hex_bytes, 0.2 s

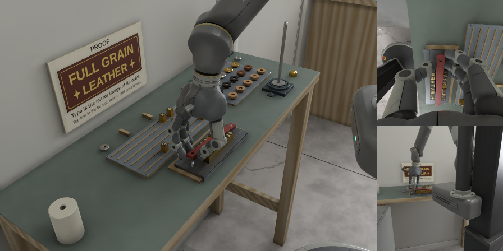R 1 570 724, -14 99 -7, -81 -8 58, 14, tips 0 -19 175, 30 18 178, 0 19 178, -30 40 180. Base. Camera 631, -2 57 82, 100 3 0

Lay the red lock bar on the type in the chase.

7FB7F38157957F57F4FFF800800800800800800800800800800800800800800800
